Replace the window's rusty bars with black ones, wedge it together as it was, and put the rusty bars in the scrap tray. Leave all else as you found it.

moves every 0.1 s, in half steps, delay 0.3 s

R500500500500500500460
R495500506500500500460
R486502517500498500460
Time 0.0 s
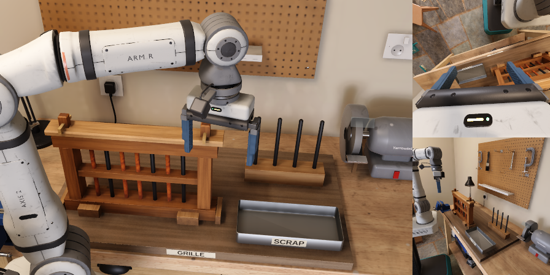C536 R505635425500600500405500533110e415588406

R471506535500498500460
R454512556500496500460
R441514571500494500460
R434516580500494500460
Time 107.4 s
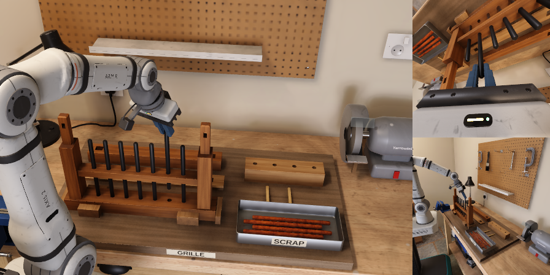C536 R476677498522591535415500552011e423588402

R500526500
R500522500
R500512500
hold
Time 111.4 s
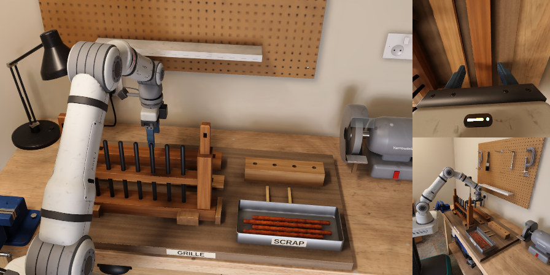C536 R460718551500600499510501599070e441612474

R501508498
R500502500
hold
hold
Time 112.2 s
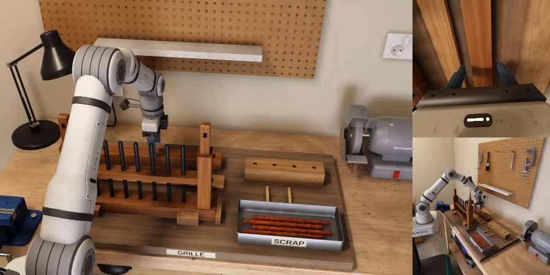C536 R461727552500600500510501599070e442617478

R500540500
R500528500
R501516498
hold
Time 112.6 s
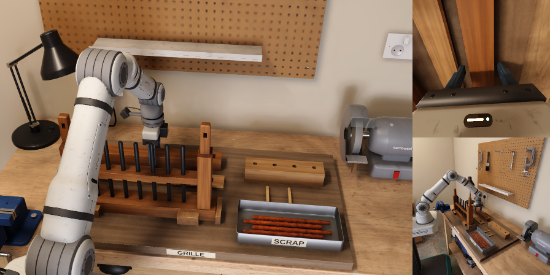C536 R460736552500600499510501599070e443621482

hold
R500498500500500500460
R500498500500500500460
R500498500500500500460
R500498500500500500460
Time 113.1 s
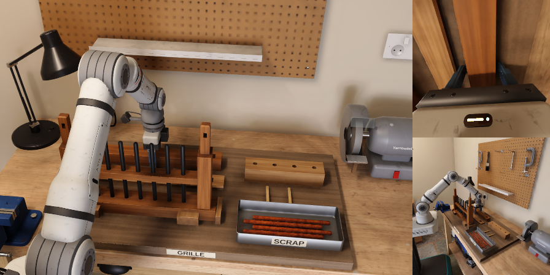C536 R461738552500600499510501599070e443621482

R500500500500500500460
R498500499500500500490
R498498499500500500490
R498486499500500500490
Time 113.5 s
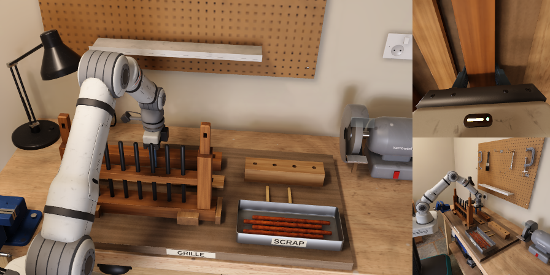C536 R461738552500600499510501599050e443621482

R498468499
R500440497
R499416492
R499400479
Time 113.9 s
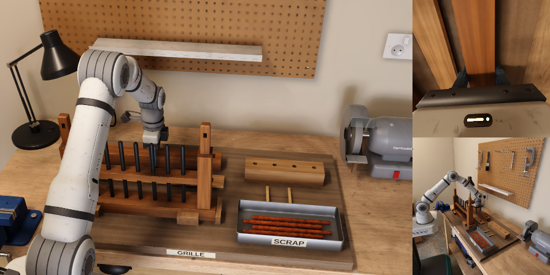C536 R460736552500600499510501599050e443621482

R498396462
R497396451
R495398447
R495398449
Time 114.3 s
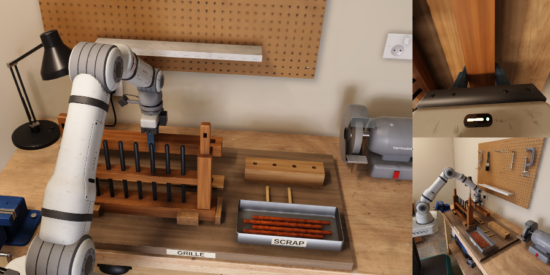C536 R460716548500600500510500599050e441610471

R495396452
R495394459
R497392466
R498390475
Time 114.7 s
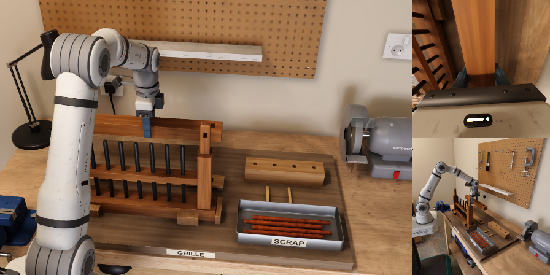C536 R459694537500600500510500599050e438599455

R498388477
R497390472
R495398459
R492418434
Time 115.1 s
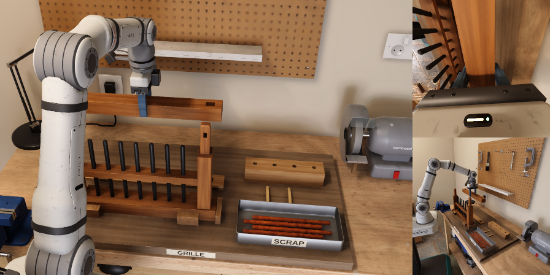C536 R458674531500600500510500599050e436595446

R492444413
R490472401
R490492401
R492508421
